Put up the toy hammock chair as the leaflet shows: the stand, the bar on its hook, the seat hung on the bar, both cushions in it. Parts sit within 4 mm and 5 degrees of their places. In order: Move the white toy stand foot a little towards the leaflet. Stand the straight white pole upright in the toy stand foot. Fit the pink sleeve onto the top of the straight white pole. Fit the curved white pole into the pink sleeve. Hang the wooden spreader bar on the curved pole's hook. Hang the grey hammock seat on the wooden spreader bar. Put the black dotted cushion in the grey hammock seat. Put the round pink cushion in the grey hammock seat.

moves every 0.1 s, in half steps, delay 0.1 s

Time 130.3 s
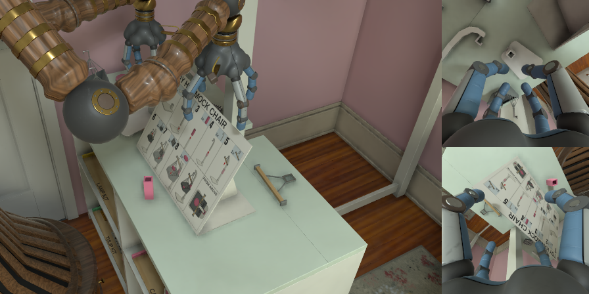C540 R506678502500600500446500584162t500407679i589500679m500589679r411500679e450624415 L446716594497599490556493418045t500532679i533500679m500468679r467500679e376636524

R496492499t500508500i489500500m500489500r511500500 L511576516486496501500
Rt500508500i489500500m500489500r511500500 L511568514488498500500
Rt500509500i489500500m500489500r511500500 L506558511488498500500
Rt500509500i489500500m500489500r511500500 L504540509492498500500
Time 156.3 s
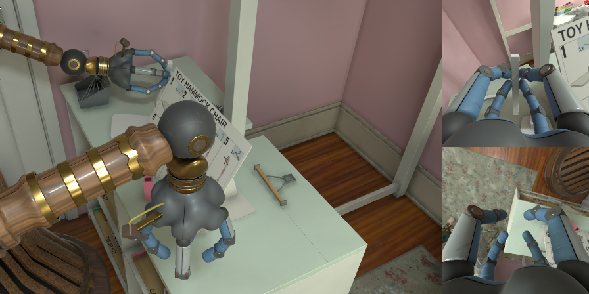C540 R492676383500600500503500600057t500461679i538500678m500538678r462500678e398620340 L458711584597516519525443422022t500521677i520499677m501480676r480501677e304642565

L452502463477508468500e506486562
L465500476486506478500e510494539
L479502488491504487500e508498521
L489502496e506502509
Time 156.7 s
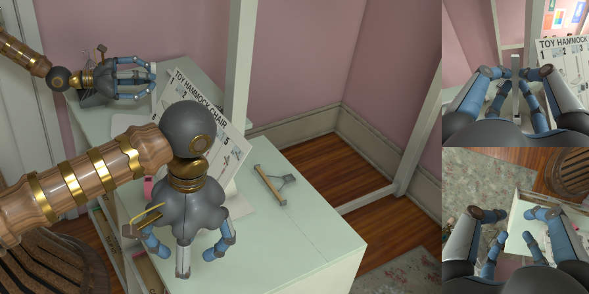C540 R492677383500600500503500600057t500461679i538500678m500538678r462500678e398620340 L451711578599501513510430429022t500521677i520499677m501480676r480501677e305640574

L496500499500500498500e505502503
hold
hold
L498506502
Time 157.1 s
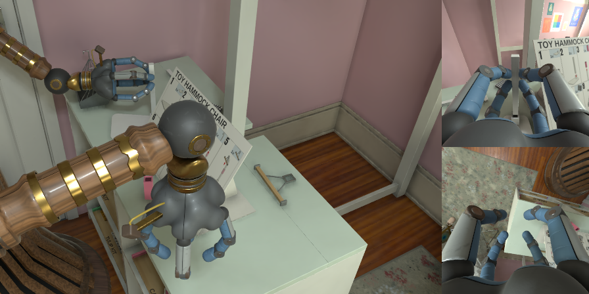C540 R492677383500600500503500600057t500461679i538500678m500538678r462500678e398620340 L451711577599500513510430430022t500521677i520499677m501480676r480501677e305640575

L497512505
L496514503
L498514502
L500512500
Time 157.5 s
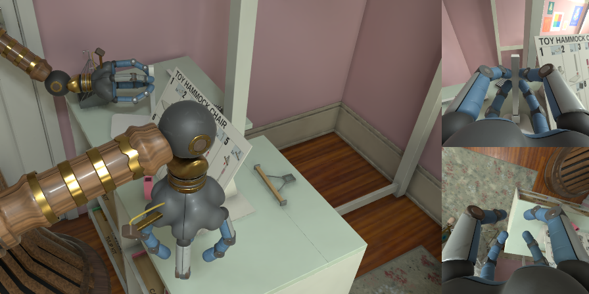C540 R492677383500600500503500600057t500461679i538500678m500538678r462500678e398620340 L451714578599500513510430430022t500521677i520499677m501480676r480501677e307641575

L498510500500498500500
hold
hold
hold
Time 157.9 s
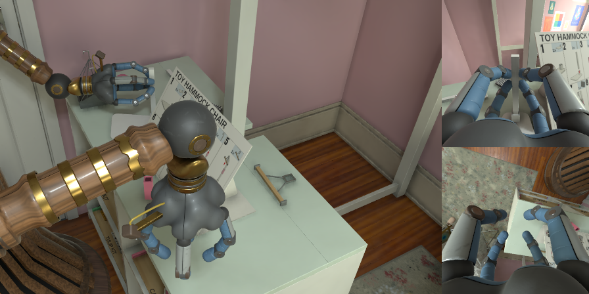C540 R492677383500600500503500600057t500461679i538500678m500538678r462500678e398620340 L451715577599500514510430430022t500521677i520499677m501480676r480501677e308642574

L498500502t501493496m491508496r509491495
hold
L499500504
hold
L498500502
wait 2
L498506500
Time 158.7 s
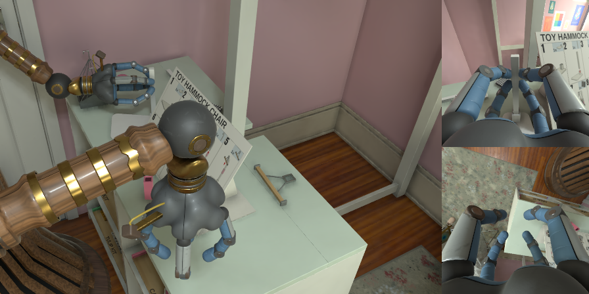C540 R492677383500600500503500600057t500461679i538500678m500538678r462500678e398620340 L451716578599500514510430430022t500521677i520498677m501479676r480501677e308642574

L498512500
L498518502
L498522502
L498524502
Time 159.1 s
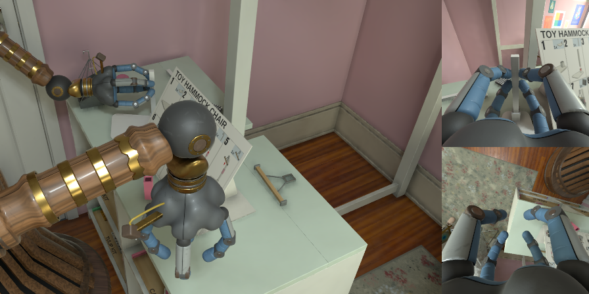C540 R492677383500600500503500600057t500461679i538500678m500538678r462500678e398620340 L451719578599500514510430430022t500521677i520498677m501479676r480501677e310643574

L498524500
L498520500
L498514502
L498508502t501493496m492508496
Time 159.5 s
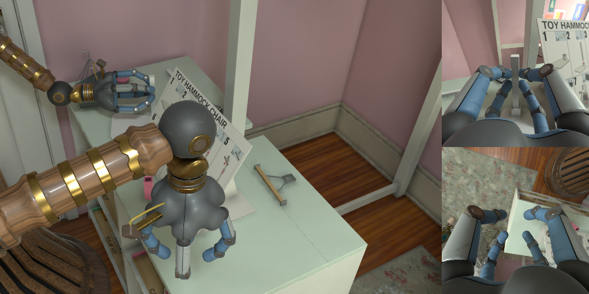C540 R492677383500600500503500600057t500461679i538500678m500538678r462500678e398620340 L451723578599500514510430430022t500521677i520499677m501480676r480501677e313645574

Lt501492496
Lt501492496
Lt501492496
L498504502t501494497i493504497m496505498r506493497
Lt500498499i498502499m498502499r502497499
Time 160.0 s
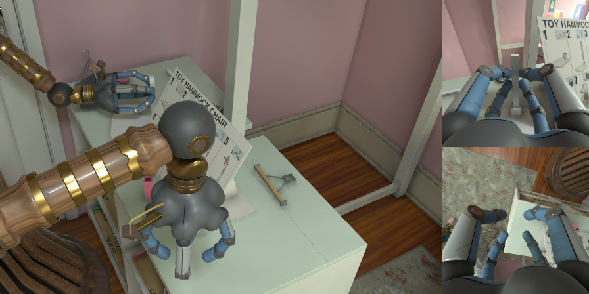C540 R492677383500600500503500600057t500461679i538500678m500538678r462500678e398620340 L451724578599500514510430430022t500522677i520499677m501480676r480502676e313645574

Lt500501500i501500500m500499500r499500500
Lt500501500r498500500
Lt500502500i501500500m499498500r498499500
Lt500502500i502500500m499497500r497499500
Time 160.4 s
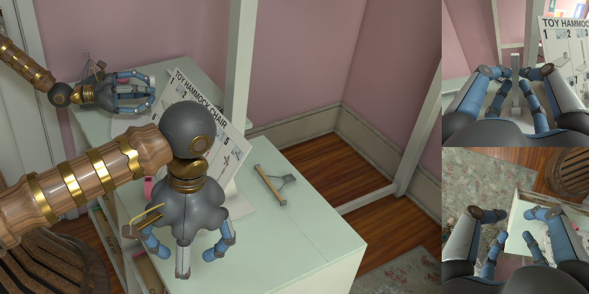C540 R492677383500600500503500600057t500461679i538500678m500538678r462500678e398620340 L451724578599500514510430430025t500524677i522499677m502479676r478503677e313645574

Lt500506500i507501500m499493501r493498501
Lt500509500i510501500m499490501r488498501
Lt500508501i509501501m499491502r490498502
Lm499493501
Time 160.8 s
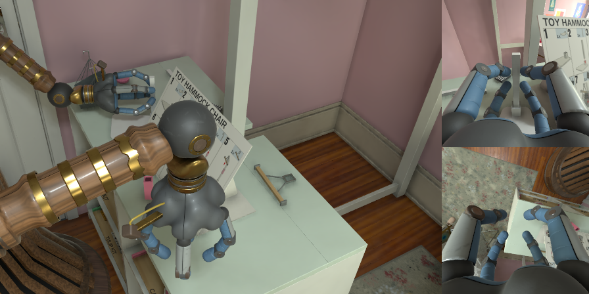C540 R492677383500600500503500600057t500461679i538500678m500538678r462500678e398620340 L451724578599500514510430430040t500531677i530499677m501471677r470501677e313645574

L496500501m499496501
L485500499
L473498497i501500501
L455496497
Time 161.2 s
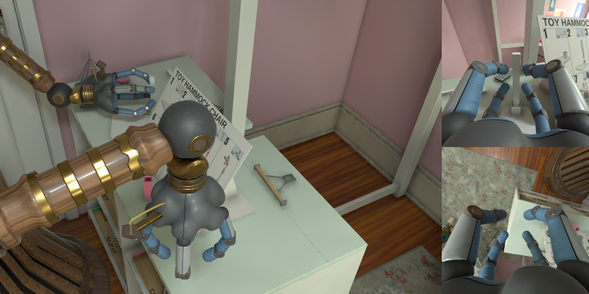C540 R492677383500600500503500600057t500461679i538500678m500538678r462500678e398620340 L449724578599500514510430430048t500534678i533500678m500466678r466500679e311644574

L442496493
L448498494
L465498497
L484498499
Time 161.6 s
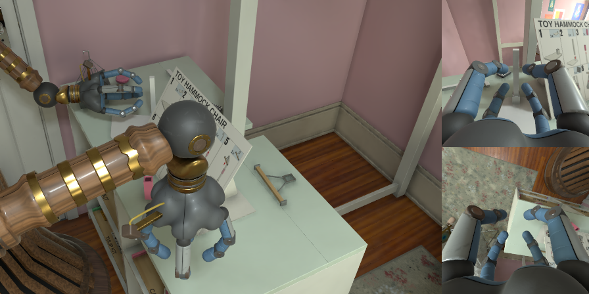C540 R492676383500600500503500600057t500461679i538500678m500538678r462500678e398620340 L438724576599500514511430430048t500534678i534500679m500466678r466500679e306640574

L494500501
hold
hold
R494504513502504500500t500503500i499500501m500499501r501500501 L497500505503500505500
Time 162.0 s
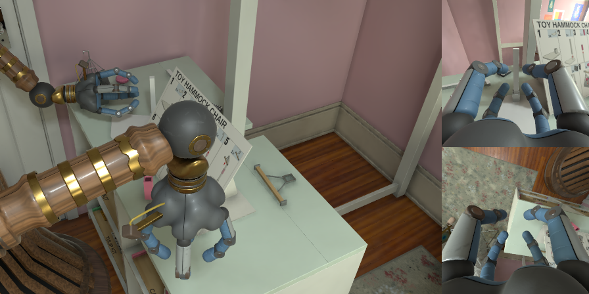C540 R492677383500600500503500600057t500461679i538500678m500538678r462500678e398620340 L437723576599500514510430430048t500534678i534500679m500466678r466500679e305640574

R494512530502510500500t500506500i496500501m500496501r504500501 L497500507507502513500
R490526555504520499500 L496498513511502524500
R488536576506528501500t500504500i494500500m500494500r506500500 L498498519517504535500
R486544593507534503500t500505498i492500497m500492497r508500497 L499500525521506543500
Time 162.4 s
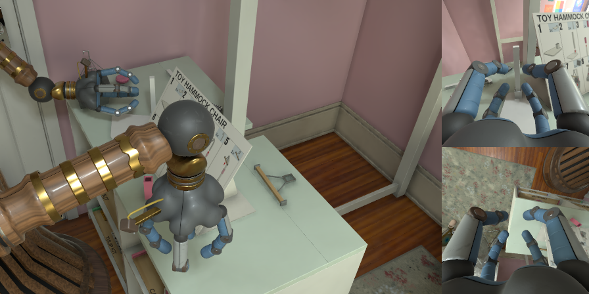C540 R491681392500600503514497599048t500467679i535500679m500535679r465500679e398627347 L437724578598513514519437425048t500534678i534500679m500466678r466500679e298635573

R483548601507536503500t500501500i497500500m500497500r503500500 L502500528521508545500
R482550604507538503500 L504500532521510547500
R480550604505538503500t500499501 L507502535521514547500
R477550602505536503500i501500500m500501500r499500500e493548569 L512504540521516547500
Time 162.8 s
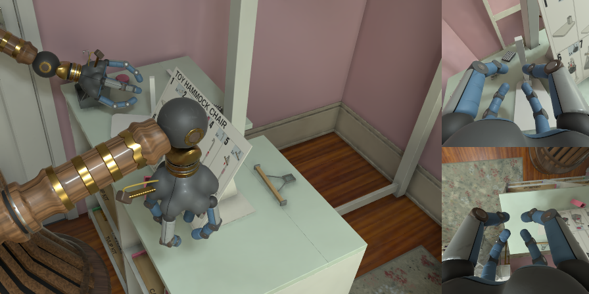C540 R488690411499600508538493592042t500469679i531500679m500531679r469500679e398637358 L438725583591540512531456415048t500534678i534500679m500466678r466500679e292632566

R475548603503536504500e491544569 L515508546520518547500
R473548603501536504500e490544573 L519510553518520547500
R472546605501536504500e488542576 L522512559516520548500
R469544602501536504500 L525512566515522546500
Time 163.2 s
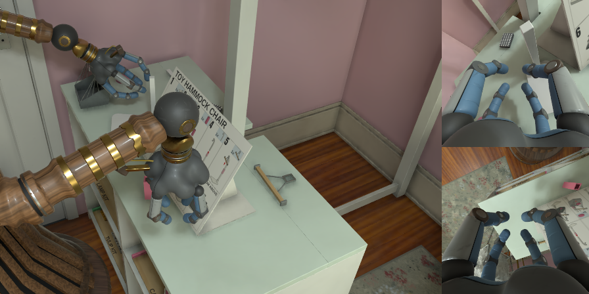C540 R483702433498599510562493578043t500469679i531500679m500531679r469500679e396647374 L441727593574567509529481406048t500534678i534500679m500466678r466500679e297637563

R468544596499534504500 L530512568514524542500e582536563
R468540586496530503500 L529514566510522539500e587534560
R470534575496528503500 L529514564509520535500e589528560
R472530567498526502500 L530512559508520531500e589520558
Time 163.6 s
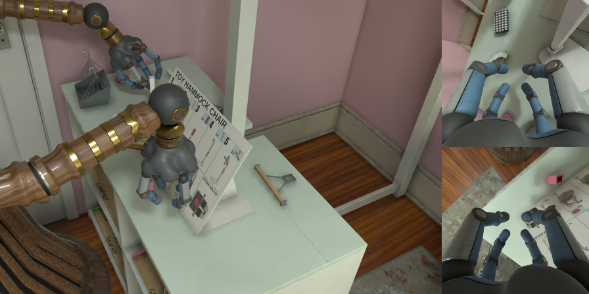C540 R475712457497600509582497557043t500469679i531500679m500531679r469500679e392656393 L447732610547588505513499401048t500534678i534500679m500466678r466500679e318645581

R475528558498522500500 L527512556505518527500e585516550
R476526552498518500500 L527512552505516524500e580510545
R475524550498518500500 L526512550504514522500e576504546
R475524550496518499500 L525512552504514520500
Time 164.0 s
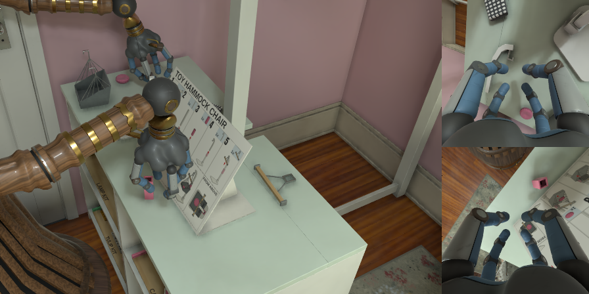C540 R470719470497600508590499543043t500469679i531500679m500531679r469500679e389659403 L453735622530595503499503400048t500534678i534500679m500466678r466500679e336647592

R473522550496518499500 L525512552502514518500
R473522548496518499500 L525512552502514518500
R473524548496518499500 L525510554503514516500
R475524548496518499500 L525510556503514516500
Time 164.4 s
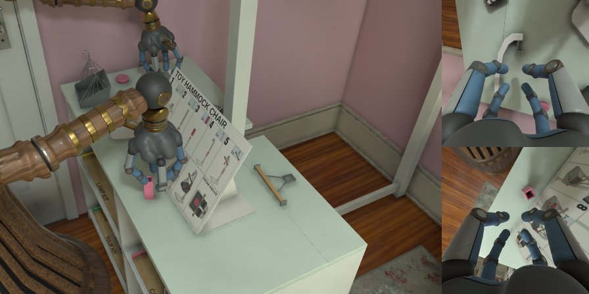C540 R465724481498600504596501529043t500469679i531500679m500531679r469500679e387660411 L458739634515599501487503401048t500534678i534500679m500466678r466500679e352644604

R473524548496518499500 L526512558501514516500
R471522549495518497500 L528514558501514516500
R475518540497516496500 L524510548500512512500
R481514528500512498500 L517504533502508508500
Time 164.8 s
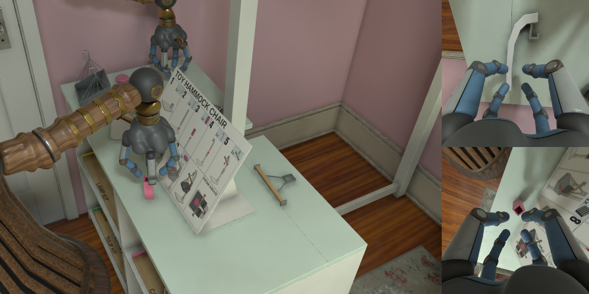C540 R459730492499600500599501516043t500469679i531500679m500531679r469500679e388661417 L464742647503600500476500403048t500534678i534500679m500466678r466500679e370637615

R488506513 L507500517501504504500
L501496504
R497498496500500500500
L496498499
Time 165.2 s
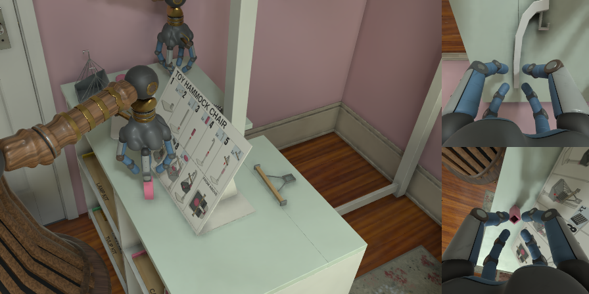C540 R458731495500600500599500512043t500469679i531500679m500531679r469500679e388661417 L466743651500600499473499404048t500534678i534500679m500466678r466500679e374635616

hold
hold
hold
R497498496 L497496496
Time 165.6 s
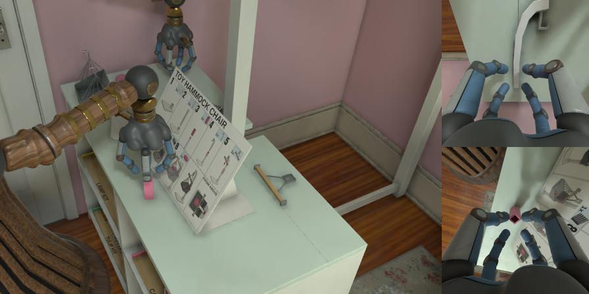C540 R458731495500600500599500512043t500469679i531500679m500531679r469500679e388661417 L465743651500600499473499404048t500534678i534500679m500466678r466500679e374635616

R496498493 L497494495
hold
R497500496
hold
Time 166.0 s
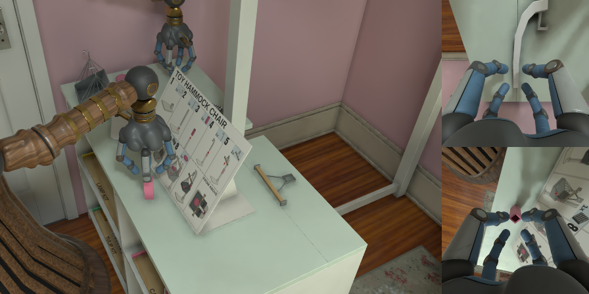C540 R458731494500600500599500512043t500469679i531500679m500531679r469500679e387661417 L465743650500600500473499404048t500534678i534500679m500466678r466500679e373635616

hold
R497508496e507498495
R495520497e505498497
R497530496e504500499
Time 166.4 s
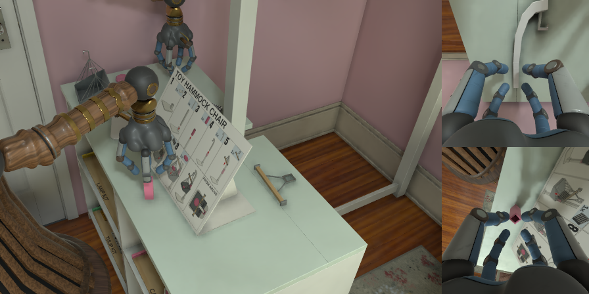C540 R458732494500600500599500512043t500469679i531500679m500531679r469500679e388661417 L465743650500600499473499404048t500534678i534500679m500466678r466500679e373635616

R497536496e504500501
R498536498e504498501
R498532498e506498499
R498524498e506498499
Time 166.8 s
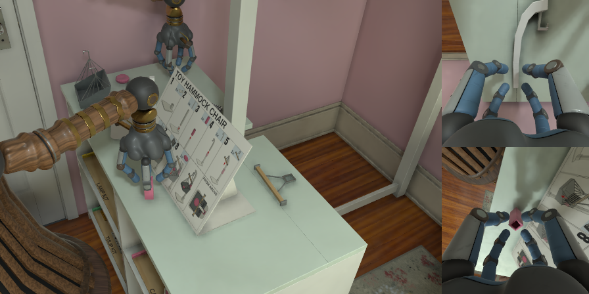C540 R458741494500600500599500512043t500469679i531500679m500531679r469500679e388661418 L465742650500600499473499404048t500534678i534500679m500466678r466500679e373635616

R498514498e506498499
R497506496e505498497
Re504498497
hold
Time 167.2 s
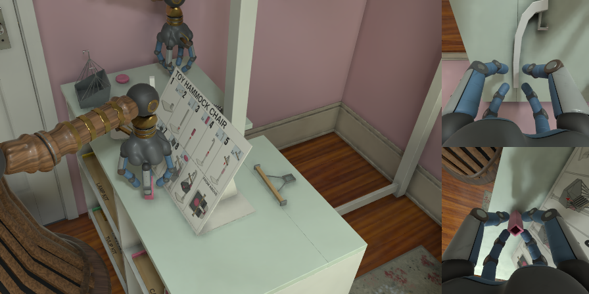C540 R458744494500600500599500512043t500469679i531500679m500531679r469500679e388661418 L465743650500600499473499404048t500534678i534500679m500466678r466500679e373635616

R498498498
hold
Rt500503500i497500500m500497500r503500500
Rt500509500i492500500m500492500r508500500
Rt500512500i488500500m500488500r512500500
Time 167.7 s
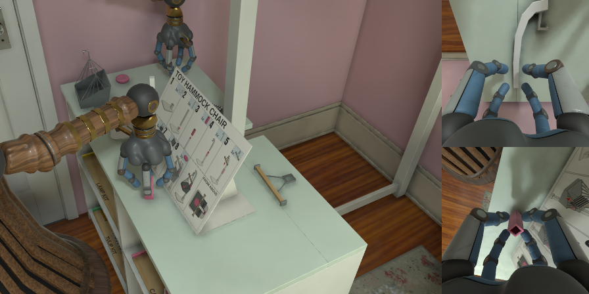C540 R458744494500600500599500512042t500469679i531500679m500531679r469500679e388661418 L465743650500600499473499404048t500534678i534500679m500466678r466500679e373635616

Rt500511500i488500500m500488500r512500500
Rt500504498i494500497m500494497r506500497
Rt500506496i490500494m500490494r509500494
R498498498t500510494i486500492m500485491r514500492
